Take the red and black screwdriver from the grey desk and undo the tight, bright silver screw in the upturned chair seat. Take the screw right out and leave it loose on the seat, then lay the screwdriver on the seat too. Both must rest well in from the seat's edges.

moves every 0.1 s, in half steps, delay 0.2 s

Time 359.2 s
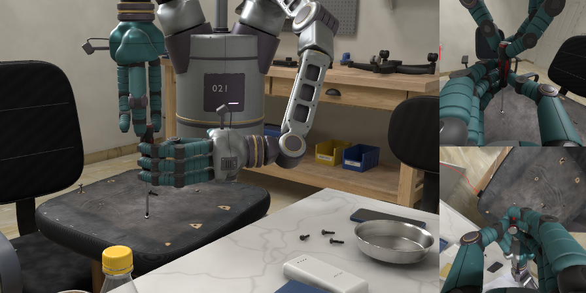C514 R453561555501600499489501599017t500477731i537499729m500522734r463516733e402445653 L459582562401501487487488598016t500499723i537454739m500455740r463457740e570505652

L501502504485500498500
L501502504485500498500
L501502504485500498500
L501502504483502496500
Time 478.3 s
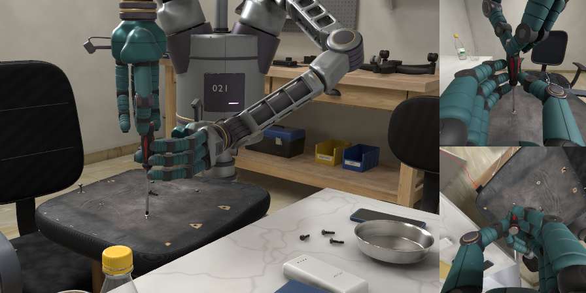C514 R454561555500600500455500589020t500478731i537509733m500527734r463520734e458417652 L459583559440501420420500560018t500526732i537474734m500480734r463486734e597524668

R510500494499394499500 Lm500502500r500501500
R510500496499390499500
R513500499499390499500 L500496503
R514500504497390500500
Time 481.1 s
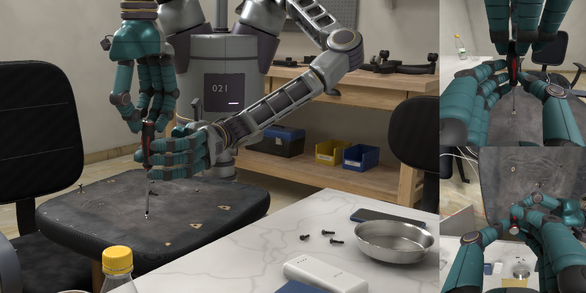C514 R453561558500600500531500595019t500479731i537508732m500526734r463520734e411432653 L459583558440501420420500560018t500526732i537473734m500479735r463485734e597524668

R499500499500468500500
hold
hold
Rt500507498
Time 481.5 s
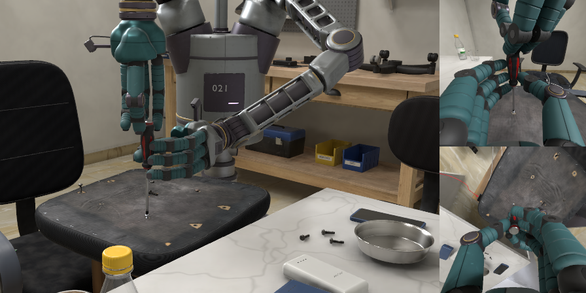C514 R453561556500600500499500600019t500479731i537508732m500526734r463520734e408437653 L459583559440501420420500560018t500526732i537473734m500479735r463486734e597524668

R500500503499504501500t500503499m500496499r500497499
R501498504500514500500t500499500m500501500r500501500
R502496509500544500500i500501500
R505494514500578500500t500498500i500502500m500502500r500501500
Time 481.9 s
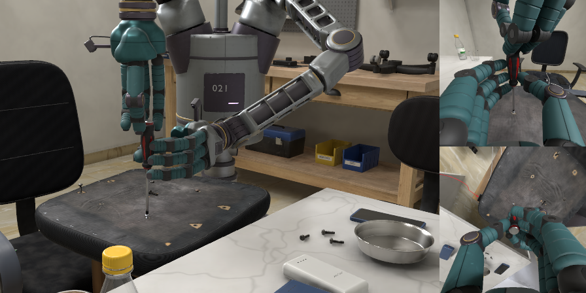C514 R453561557500600500504500600020t500478731i537508732m500527734r463521734e408436653 L459583559440501420420500560018t500526732i537473734m500479735r463486734e597524668

R506494516500594500500t500498500i500503500m500502500r500501500
R508492515500594500500t500497500i500504500m500503500r500503500
R508494512500594500500t500490500i500516502m500509500r500508500
R509494510501596501500t500489500i500519502r500508500e524492494
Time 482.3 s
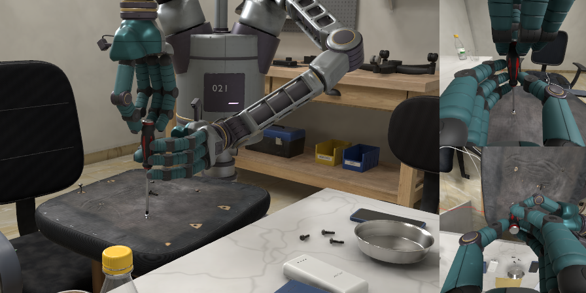C514 R454561559501600500564500577027t500475731i537510732m500530734r463523735e410430654 L459583559439501420420500561018t500526732i537473734m500479735r463486734e597524668

R511496512503598500500t500492500i500516502m500505500
R512496508501598499500t500497500i500509501m500499500
R512494505500596500500m500497500
R514494504501596501500m500496500
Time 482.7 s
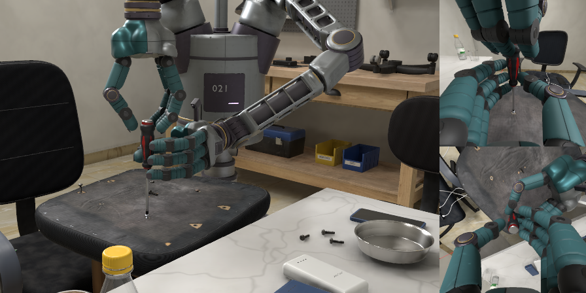C514 R455561561501600500599499513043t500465731i537529734m500537735r463531735e415425655 L459583559439501420420500561018t500526732i537473734m500479735r463486734e597524668

R514494501503598500500i500501500m500496500
R513494496501598499500
R512496495500598500500m500498500
R512496495500600500500e536502489
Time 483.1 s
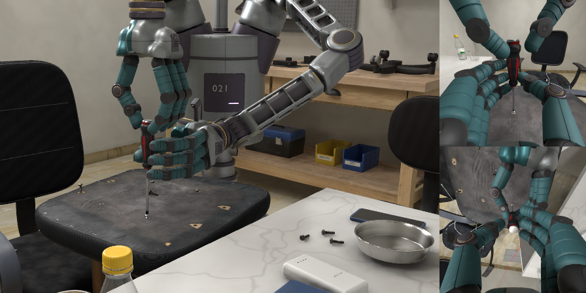C514 R458560560501600500581500441039t500465731i537531734m500532734r463531735e423421654 L459583559440501420420500560018t500526732i537473734m500479735r463486734e597524668

R510496494500602500500e536504489
R506496492500602500500e539504489
R505496490500602500500e539506489
R502496490500604500500
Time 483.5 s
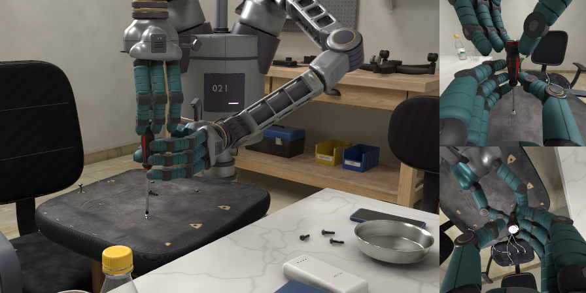C514 R460560558500600500515500401038t500465731i537531734m500531734r463531735e430419653 L459583559440501420420500560018t500526732i537473734m500479735r463486734e597524668

R499496490500606500500
R498494491500606500500
R495494491500606500500
R492496491499606501500
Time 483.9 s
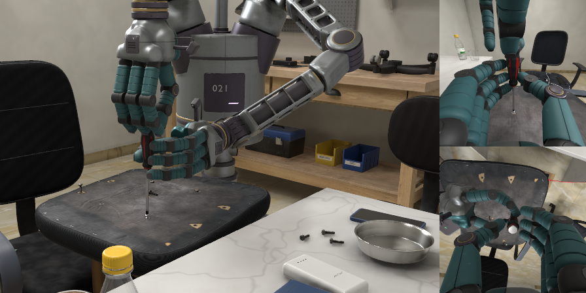C514 R460560556500600501438501421038t500465731i537531734m500531734r463531735e439419652 L459583559440501420420500560018t500526732i537473734m500479735r463486734e597524668

R490498495499606501500
R490496498499606501500
R489494499499606501500e526506496
R489496502499606501500
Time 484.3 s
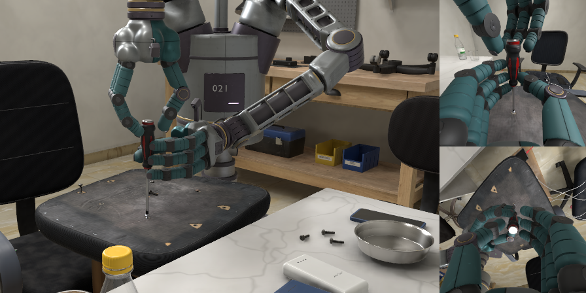C514 R457560554501600501400501492038t500465731i537531734m500531734r463531735e446418651 L459583559440501420420500560018t500526732i537473734m500479735r463486734e597524668

R487496506499606501500
R488496508499606501500
R490496509499606501500
R492496512501606501500
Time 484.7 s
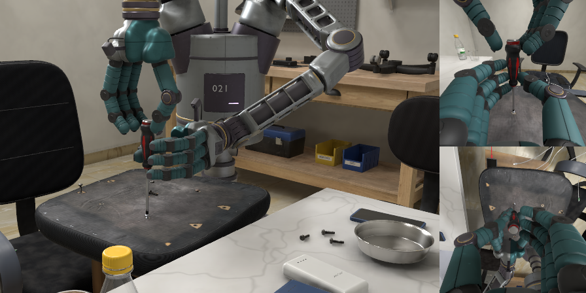C514 R454560554501600500427501568038t500465731i537531734m500531734r463531735e452416652 L459583559440501420420500560018t500526732i537473734m500479735r463486734e597524668

R495496512501592501500
R498496507500550503500
R500496506500512503500
hold
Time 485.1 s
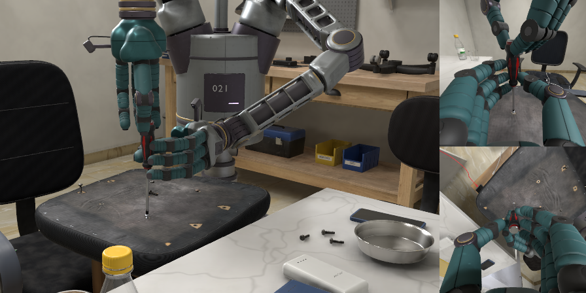C514 R453560556501600500483500598038t500465731i537531734m500531734r463531735e458415653 L459583559439501420420500561018t500526732i537473734m500479735r463486734e597524668

hold
R501498501t500503500i500497500m500496500r500496500
Rt500504500i500496500m500495500r500495500
R501496501500500500500i500496500m500495500r500495500
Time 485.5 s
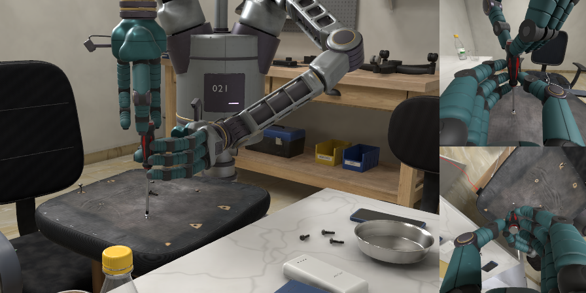C514 R453560556500600500482500598037t500466731i537530734m500531734r463531735e459415653 L459583559440501420420500561018t500526732i537473734m500479735r463486734e597524668

Rt500504500i500496500m500499500r500495500
R500496503t500504500i500496500m500501500r500495500
Ri500496501r500495500
Rt500504501i500496500r500495500
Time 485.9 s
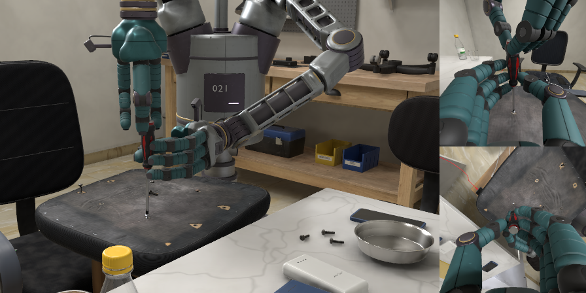C514 R453560556500600500482500598029t500471731i537525734m500529735r463523735e459415653 L459583559439501420420500561018t500526732i537473734m500479735r463486734e597524668

Rt500504501i500495500r500495500
Ri500494500r500500499 Lt500495498r500501500
Rt500505500i500495500r500501500
Rt500506500i500495500
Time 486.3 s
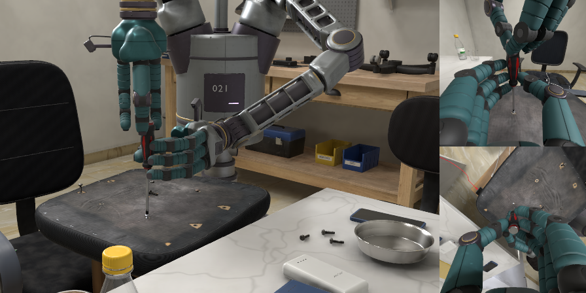C514 R453560556500600500482500598026t500475732i537520735m500529735r463521735e459415653 L459583558440501420420500561018t500525732i537473734m500479735r463485734e597524668

Rt500506500i500494500
Rt500500499
Ri500495500
Rt500504498i500499499m500498499r500498499
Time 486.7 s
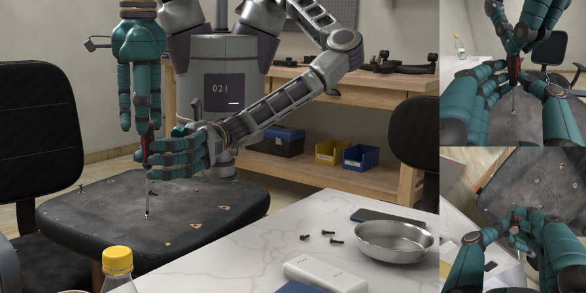C514 R453560556500600500482500598024t500478733i537513735m500530735r463523735e459415653 L459583559439501420420500561018t500525732i537473734m500479735r463485734e597524668

Rt500509498i500498499m500496499r500495499
Rt500512497i500498498m500495498r500494498
hold
Ri500498499m500494498
R501500504r500494498
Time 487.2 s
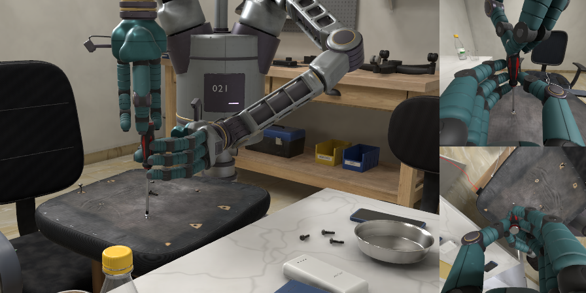C514 R453560556500600500482500598021t500480732i537510733m500529735r463522735e459415653 L459583559439501420420500561018t500525731i537473734m500479735r463485734e597524668

R501502501500490500500e510518491
R504502499500460500500t500510496m500493498r500493497e505520490
R506502495500430500500t500511495i500498499
R506502495499412501500m500492498r500492497
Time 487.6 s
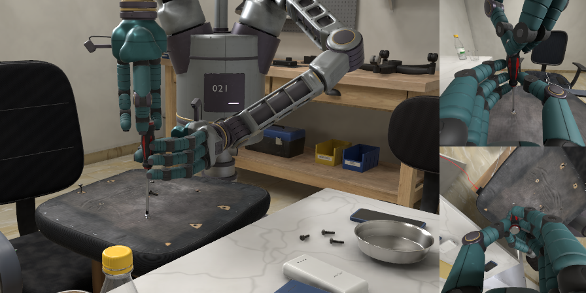C514 R453560556500600500475500597020t500481732i537509733m500529734r463521735e459415652 L459583559439501420420500561018t500525731i537473734m500479735r463485734e597524668

R506502495499400501500
R510502496499394501500t500510496r500493498 L503496503i500501500
R513502499500390500500
R513502499499390499500 Lr500502499
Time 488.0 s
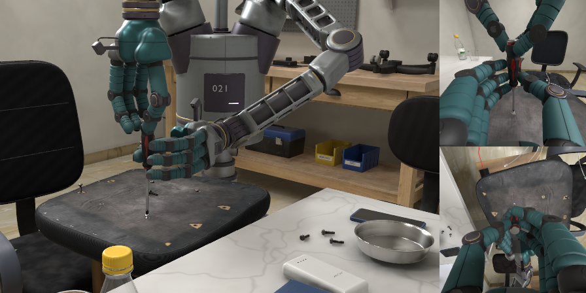C514 R455561554500600500419500559019t500481731i537508732m500529734r463521734e454417652 L459583558440501420420500560018t500526732i537474734m500480735r463485734e597524668

R510502502499390499500
R511502506499390499500
R509502508499390499500
R508502512499390499500e453514496
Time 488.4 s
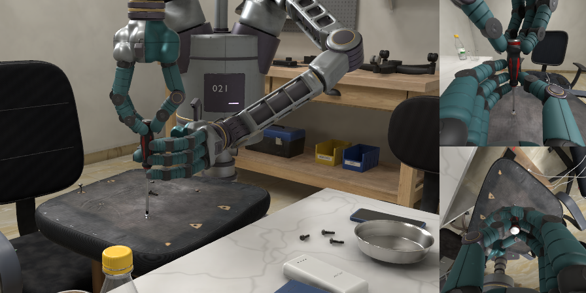C514 R458561554499600501402499480019t500481731i537508732m500528734r463521734e448417651 L459583558440501420420500560018t500526732i537475734m500480735r463486734e597524668

R508502515500390497500
R503502516500390497500
R501502516500390497500
R501502516500390497500
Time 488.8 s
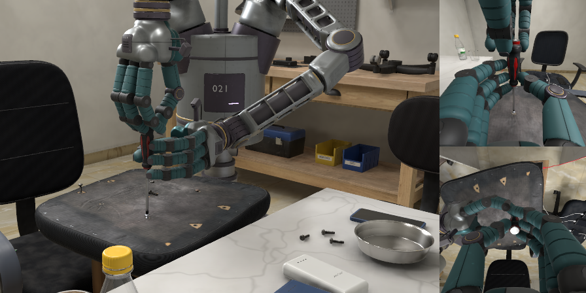C514 R460561556499600500449499414019t500481731i537508732m500529734r463521734e439417652 L459583558440501420420500560018t500526732i537474734m500480735r463486734e597524668

R496502514501392499500
R495502515501396499500
R494502514501396499500
R492502512501396499500
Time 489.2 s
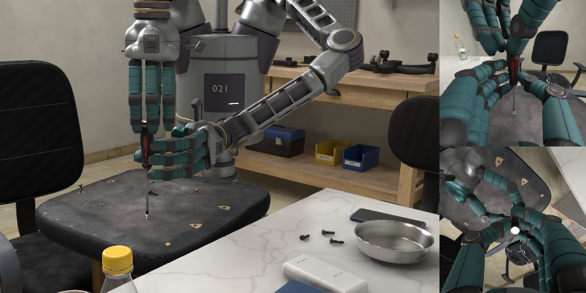C514 R460560559499600499528500404019t500481731i537508732m500529734r463521734e431418653 L459583558440501420420500560018t500526732i537474734m500480735r463486734e597524668

R490502509501396499500
R488502505501398499500
R489502502501400499500e461538492
R490502501501400499500e464540492 Li500504499
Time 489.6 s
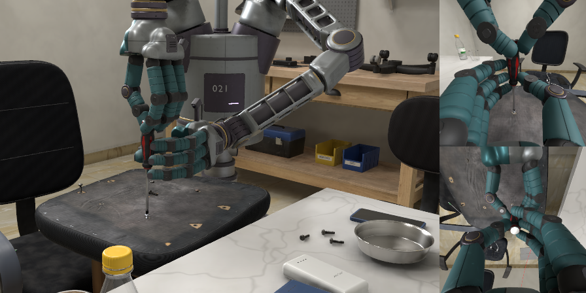C514 R457560561500600499588500452019t500481731i537508732m500529734r463521734e423420654 L459583558440501420420500560018t500526732i537473734m500479735r463486734e597524668

R489502499500400500500e469538493
R490502498500400500500
R492502494500402500500 L500494503
R493502493500404500500 L500494503
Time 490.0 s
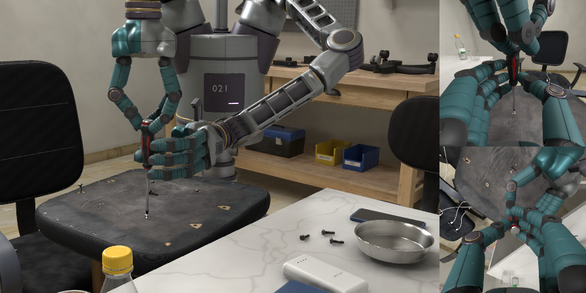C514 R455560560500600500597500525019t500482731i537508732m500529734r463521734e415425654 L459583558440501420420500560018t500526732i537473734m500479735r463485734e597524668

R496502493500404500500
R495502491500404500500
R498502489500404500500
R501502489499406501500e484550488
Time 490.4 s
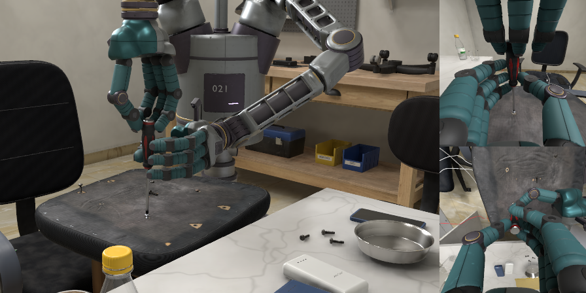C514 R453560558500600500555500583019t500482731i537508732m500529734r463522734e411431653 L459583558440501420420500560018t500526732i537474734m500480735r463486734e597524668

R502502493499430501500e486544491
R499502499499468501500
hold
hold
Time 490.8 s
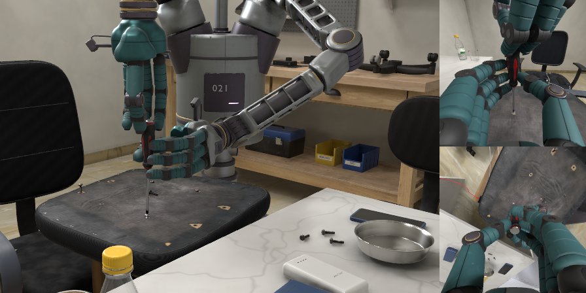C514 R453560556500600501499499600019t500482731i537507732m500529734r463522734e408437652 L459583558440501420420500560018t500526732i537474734m500480735r463486734e597524668

Rr500494498
R499500501500504500500t500504498m500496499r500497499
R500500503500514500500t500499500m500500501r500499500
R499498511499546501500i500501500m500501500r500501500
